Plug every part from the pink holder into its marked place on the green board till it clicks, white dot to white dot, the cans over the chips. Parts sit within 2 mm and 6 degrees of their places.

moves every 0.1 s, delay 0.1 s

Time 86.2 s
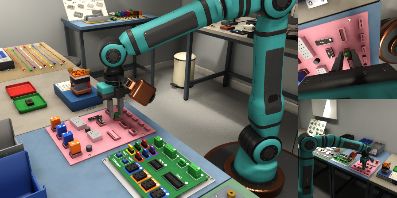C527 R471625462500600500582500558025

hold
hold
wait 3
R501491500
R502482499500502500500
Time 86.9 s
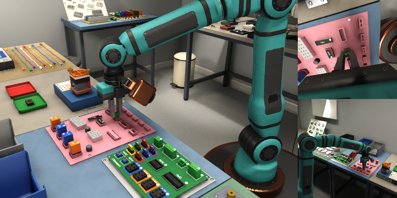C527 R471625462500600500582500558015

R506470493500509500500
R512465486500520500500
R521471474500535500500
R530483465500549500500
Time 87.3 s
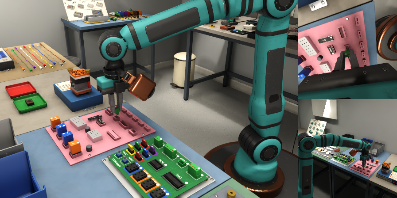C527 R473618461500600500586500551015

R535493459500557500500
R537498457499561501500
R537499457499562501500
R537499456499562501500
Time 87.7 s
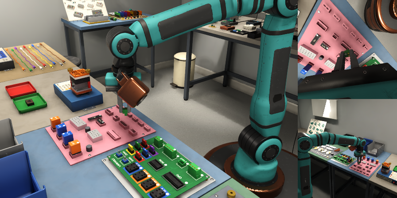C527 R482614449500600501600500495015

R538499456499562500500
R538499456499562500500
R537499457499562500500
R536499457499562500500
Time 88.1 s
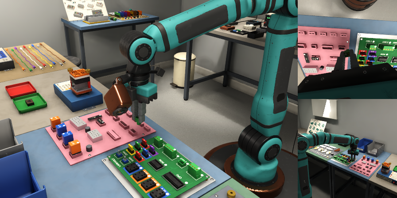C527 R494614434500600501573500432015

R536499458500561500500
R536499458500560500500
R535499458500560500500
R535499458500560501500
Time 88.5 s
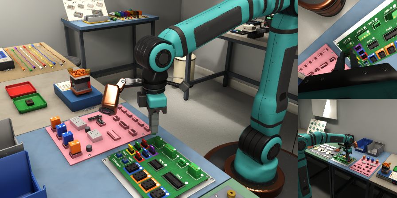C527 R506614420500600500513500401015

R535499459499560500500
R534502460499557500500
R532507463499553500500
R526512470500543500500
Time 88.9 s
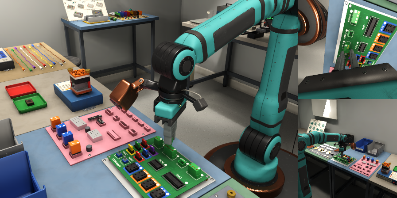C527 R517614407499600500449500414015

R518515480500529500500
R509513490500516499500
R504508497
R501504500
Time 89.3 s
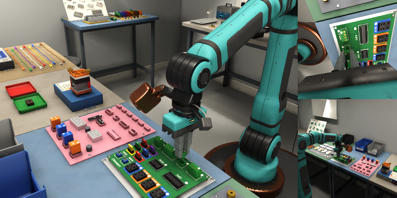C527 R523619398499600500420500441015

hold
hold
hold
hold
hold
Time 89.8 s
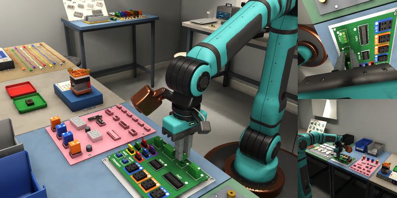C527 R524620398500600500418500442015

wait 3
R501499502
R501500502
R501502502
R500504501
R500506501
R500508501
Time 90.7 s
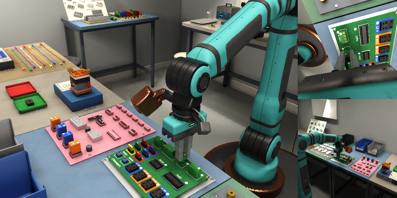C527 R523621398500600500418500442015

R501511501
R501514501
R501517501
R501518501
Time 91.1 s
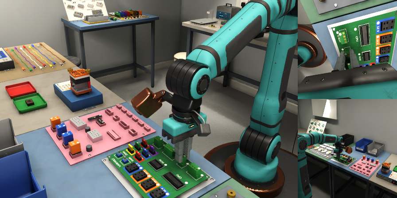C527 R524623398500600500418500442015

R501515501
hold
R501510501
R501505501
R501501501
R501498501
R501497501
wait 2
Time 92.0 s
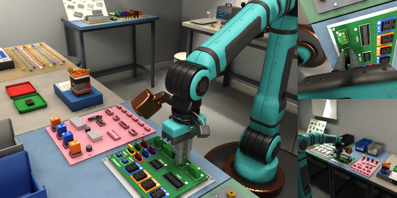C527 R523623398500600500418500442015

R501497501500500501510
hold
hold
R500499501500500500500
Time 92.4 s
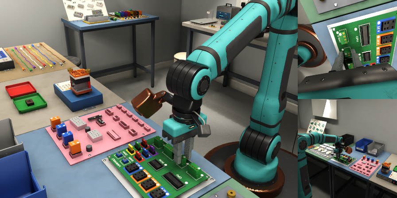C527 R524622399499600500418500442025

hold
hold
R501497501
R501492501
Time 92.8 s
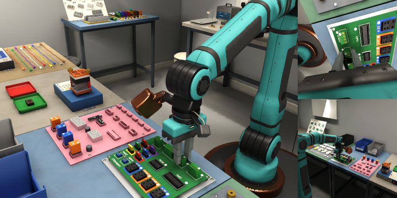C527 R523623399500600500418500442025

R500486502500498500500
R495484506500492500500
R488486512500482500500
R476491522500467500500
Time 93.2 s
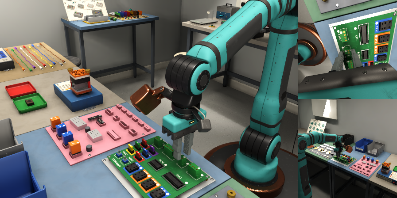C527 R523619399500600500421500439025

R466495530500453500500
R459498536500444500500
R457499539500440500500
R458499539500440500500
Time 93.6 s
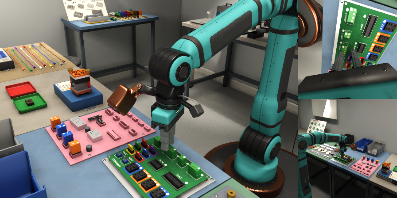C527 R512618408500600500461500408025

R458498539500440500500
R458498539500440501500
R457499539500440501500
R457499539500439501500
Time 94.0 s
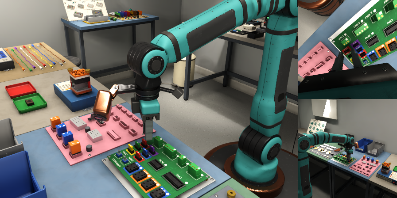C527 R498617421500600500527500404025

R457499539500439500500
R456498539500438500500
R456499540500438500500
R456499540500437501500
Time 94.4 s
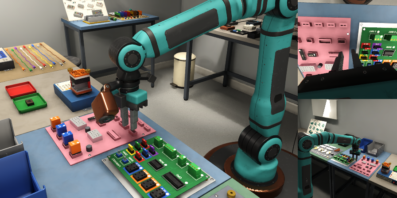C527 R484617433500600500582500443025

R456499540500437501500
R456499540501437500500
R457501538501439500500
R460508535501444500500
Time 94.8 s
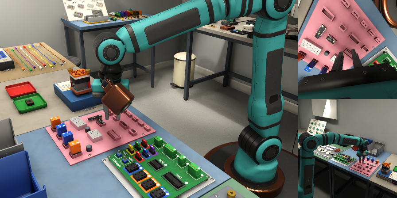C527 R469617446500600500600500510025

R468513528501455500500
R480516519501470500500
R490514510501484500500
R497509504
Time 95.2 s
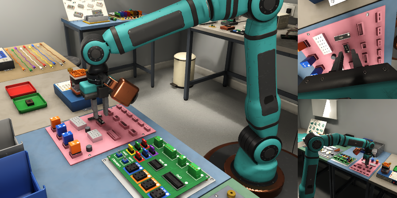C527 R459622455500600500583500555025

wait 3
R501499500
hold
hold
R502499499
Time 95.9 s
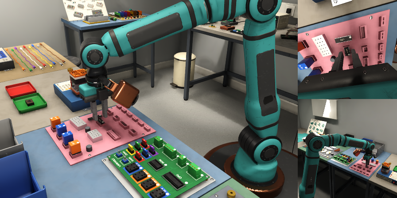C527 R459624456500600500582500558025

hold
hold
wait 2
R500501500
R500503500
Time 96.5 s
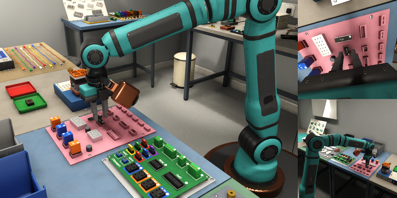C527 R459624455500600500582500558025

R500506500
R501507500
R501506500
R501504500
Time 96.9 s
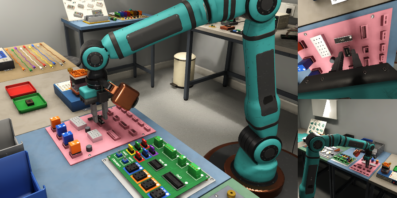C527 R459626455500600500582500558025

R501502500
hold
R501500501500500500474
hold
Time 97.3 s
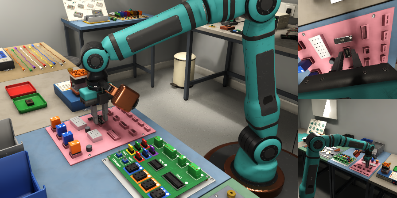C527 R459627455500600500582500558025

hold
R501499500
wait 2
R502490499
R503481497
R511472488
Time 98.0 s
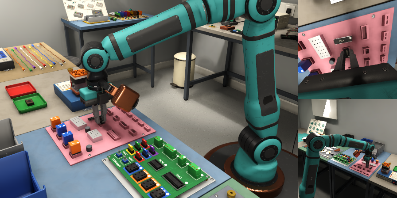C527 R459627455500600500582499558014

R520469477
R534476460
R545486447
R552495437
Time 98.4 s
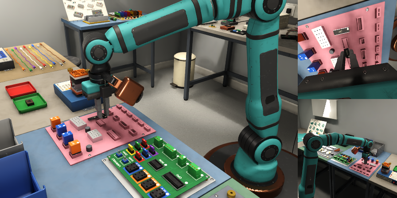C527 R464618449500600501582500558014

R555498434499500500500
R556499433
R556499433
R556500433
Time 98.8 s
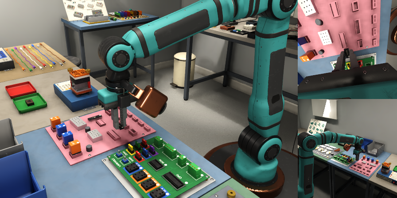C527 R480617429500600501582500558014

R555500434
R551505439
R544510447
R531514463
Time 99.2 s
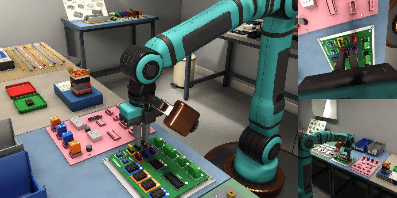C527 R498617407499600501582500558014

R518514479
R508511492
R503507498
hold
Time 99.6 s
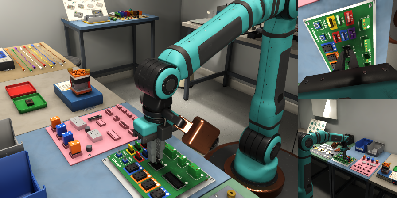C527 R506622398500600500582500558014

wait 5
R500498501
hold
hold
R500500501
R500501501
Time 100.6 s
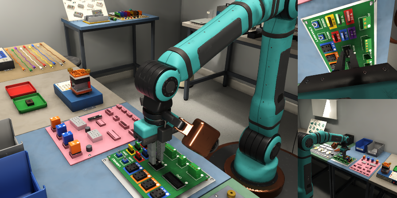C527 R506623397500600500582500558014

R500502501
R500503501
R501506501
R501509501
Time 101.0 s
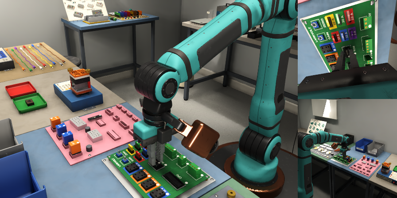C527 R505624398500600500582500558014

R500510501
R500512501
R500513501
hold
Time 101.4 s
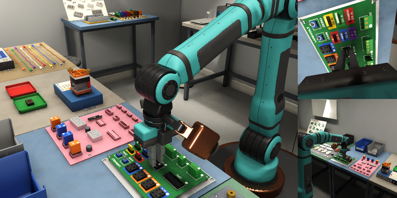C527 R506625397500600500582500558014

R500507501
R500502501
R500499501
R500496501
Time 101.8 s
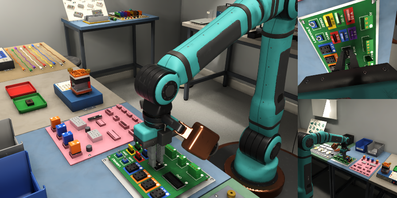C527 R506625397500600500582500558014

hold
hold
hold
R500496501500500501512
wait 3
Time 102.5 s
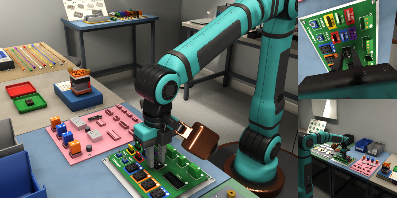C527 R506625397500600500582500558026

hold
R501498501
R500494502
R499487503
R491483508
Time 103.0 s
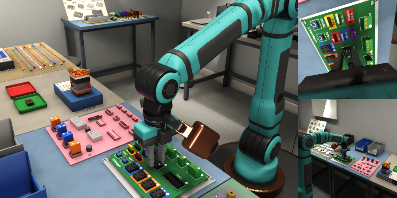C527 R505624398500600500582500558026

R479482517
R463487529
R448492539
R439496546500500500515
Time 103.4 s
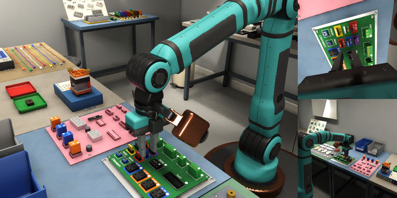C527 R498619403500600500582500558026

R435498550
R433499552
R433499552
R437501549
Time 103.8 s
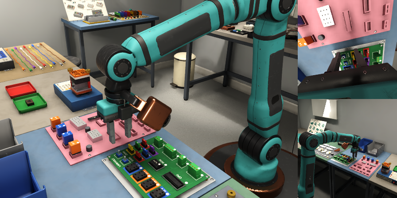C527 R477618419500600500582500558041

R443505544
R457510534
R473512522
R487510511
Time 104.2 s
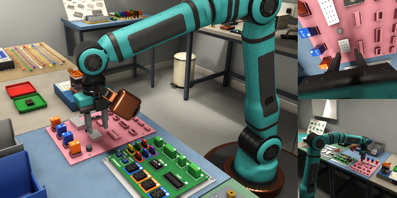C527 R459621432500600500582500558041

R496507504
hold
hold
hold
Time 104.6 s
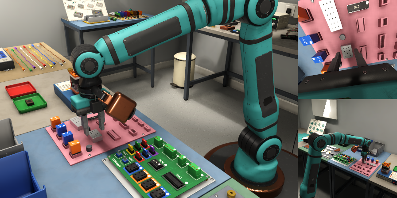C527 R457623434500600500582500558041

hold
R500499500500501500500
hold
R500502500
R501505500500501500500
R501508500
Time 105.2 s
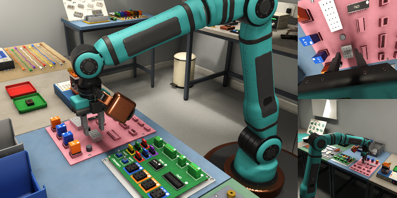C527 R457623434500600500582500557041

R501509500500501500500
R501508500
R501506500
hold
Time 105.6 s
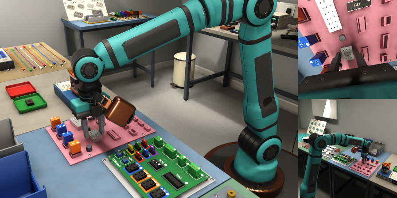C527 R457626434500600500583500556041

R501501501
R501500501
R501500501500500500460
R501499500
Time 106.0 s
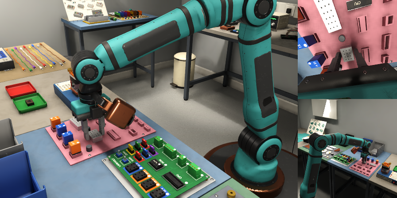C527 R457628434500600500583500556041

hold
hold
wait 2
R501490500
R503481499
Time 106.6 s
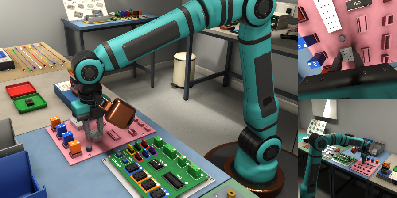C527 R457628434500600500583500556032

R512470492
R524466483
R542473470
R556484460
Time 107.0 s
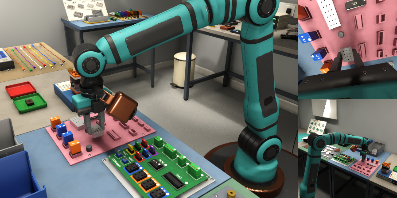C527 R460621432500600500583500556032

R566494452500499500500
R570498449
R570499448
R570500449499499500500
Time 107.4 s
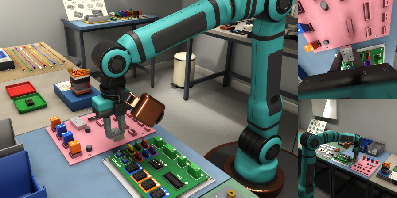C527 R479617418499600501582500557032

R564503454
R556507460
R539510472499499499500
R524512484
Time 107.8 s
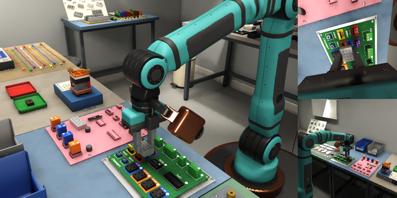C527 R500618402499600501582501557032

R510509493
R504506498
R501502500
hold
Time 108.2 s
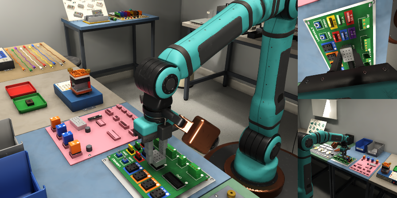C527 R506621398500600500582500558032

hold
R500502501
R500505501
R500507501
R501508501
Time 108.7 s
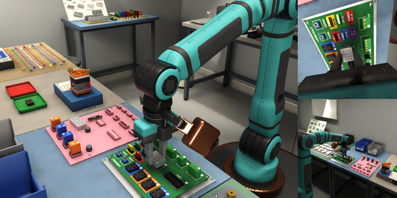C527 R506622397500600500582500558032

R501508501
R501508501
R500508501
R500510501
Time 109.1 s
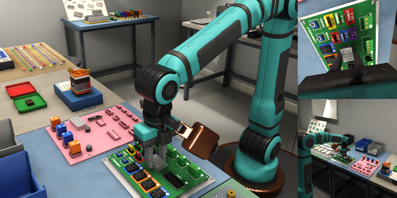C527 R506625398500600500582500558032

R500512501
R500514501
R500515501
hold
R500510501
R500504501
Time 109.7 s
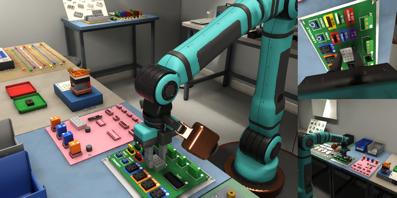C527 R506625398500600500582500558032

R501501501
R501498501
R501497501
hold
hold
R500497501500500500510
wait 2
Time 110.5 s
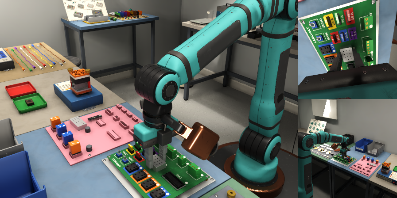C527 R506625398500600500582500558034

hold
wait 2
R501497501
R501491501
R500484503500501500500
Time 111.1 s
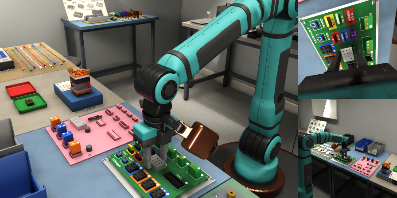C527 R505625398500600500582500558042

R494481510500506500500
R485483520500514500500
R472489536500525500500
R460494550500534501480
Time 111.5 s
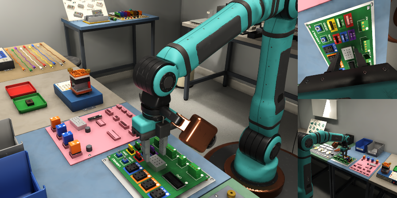C527 R504620400500600500585500553042

R452497560500541501500
R448498565500545501500
R447499567500546500500
R447499568500546500500
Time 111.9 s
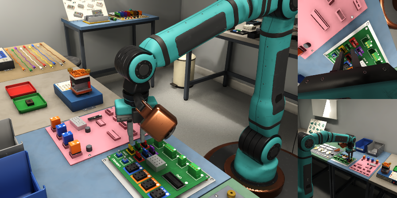C527 R490618417500600500599500515022

R447499568500546501500
R446498567501546501500
R446499567501547501500
R447499566501546501500
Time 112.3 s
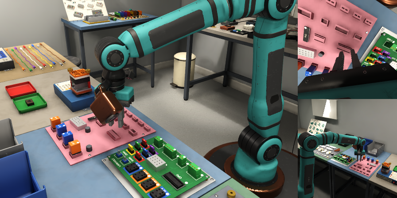C527 R473618438500600499593499464022

R452504561501542501500
R459508552501535501500
R472512536501524501500
R483512521501514501500
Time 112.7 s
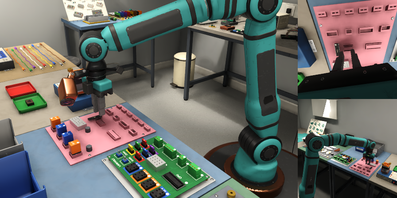C527 R457619458500600499565499424022

R494509509
R499505503
hold
R501500500500500500500
